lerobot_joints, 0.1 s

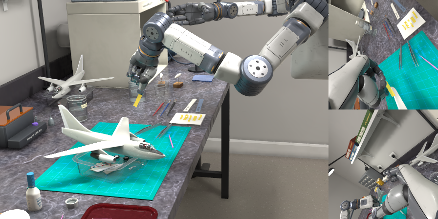R joints 57 70 -63 126 -103 2 -87, 435 -45 327, 1 100 2, 100 -1 0, 96, tips 15 -12 123, 21 106 124, 4 106 125, -13 107 122, -28 104 102. L joints 40 47 -9 85 72 -91 -75, 507 319 142, 34 20 -92, -25 96 12, 0, tips 17 -39 106, 19 -51 108, 6 -45 63, -10 -43 56, -22 -42 51. Torso joints 530. Camera 130 1482 505, 24 -92 -32, -97 -24 -4
{"right_j1.pos": 56.6, "right_j2.pos": 70.2, "right_j3.pos": -62.5, "right_j4.pos": 125.7, "right_j5.pos": -103.1, "right_j6.pos": 1.7, "right_j7.pos": -87.3, "right_grip.pos": 100, "right_thumb_x.pos": 14.9, "right_thumb_y.pos": -12.0, "right_thumb_z.pos": 123.1, "right_index_x.pos": 21.1, "right_index_y.pos": 105.6, "right_index_z.pos": 124.2, "right_middle_x.pos": 3.9, "right_middle_y.pos": 106.3, "right_middle_z.pos": 125.3, "right_ring_x.pos": -12.6, "right_ring_y.pos": 106.7, "right_ring_z.pos": 121.6, "right_little_x.pos": -28.1, "right_little_y.pos": 104.3, "right_little_z.pos": 102.2, "left_j1.pos": 40.3, "left_j2.pos": 47.0, "left_j3.pos": -9.3, "left_j4.pos": 84.7, "left_j5.pos": 72.5, "left_j6.pos": -91.0, "left_j7.pos": -75.0, "left_grip.pos": 0, "left_thumb_x.pos": 17.3, "left_thumb_y.pos": -39.0, "left_thumb_z.pos": 105.7, "left_index_x.pos": 19.3, "left_index_y.pos": -50.5, "left_index_z.pos": 107.6, "left_middle_x.pos": 6.4, "left_middle_y.pos": -45.4, "left_middle_z.pos": 63.0, "left_ring_x.pos": -9.9, "left_ring_y.pos": -43.1, "left_ring_z.pos": 56.2, "left_little_x.pos": -21.6, "left_little_y.pos": -41.8, "left_little_z.pos": 51.1, "t1.pos": 530.3}

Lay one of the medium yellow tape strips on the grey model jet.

{"right_j1.pos": 56.6, "right_j2.pos": 70.2, "right_j3.pos": -62.6, "right_j4.pos": 125.7, "right_j5.pos": -103.1, "right_j6.pos": 1.7, "right_j7.pos": -87.3, "right_grip.pos": 100, "right_thumb_x.pos": 14.9, "right_thumb_y.pos": -12.0, "right_thumb_z.pos": 123.1, "right_index_x.pos": 21.1, "right_index_y.pos": 105.6, "right_index_z.pos": 124.3, "right_middle_x.pos": 3.9, "right_middle_y.pos": 106.3, "right_middle_z.pos": 125.3, "right_ring_x.pos": -12.6, "right_ring_y.pos": 106.7, "right_ring_z.pos": 121.6, "right_little_x.pos": -28.1, "right_little_y.pos": 104.3, "right_little_z.pos": 102.2, "left_j1.pos": 50.2, "left_j2.pos": 45.5, "left_j3.pos": -17.0, "left_j4.pos": 74.5, "left_j5.pos": 66.8, "left_j6.pos": -96.2, "left_j7.pos": -74.7, "left_grip.pos": 0, "left_thumb_x.pos": 17.7, "left_thumb_y.pos": -42.3, "left_thumb_z.pos": 104.1, "left_index_x.pos": 20.0, "left_index_y.pos": -46.5, "left_index_z.pos": 105.0, "left_middle_x.pos": 6.3, "left_middle_y.pos": -44.6, "left_middle_z.pos": 63.8, "left_ring_x.pos": -10.0, "left_ring_y.pos": -43.3, "left_ring_z.pos": 55.9, "left_little_x.pos": -21.2, "left_little_y.pos": -41.8, "left_little_z.pos": 51.7, "t1.pos": 530.3}
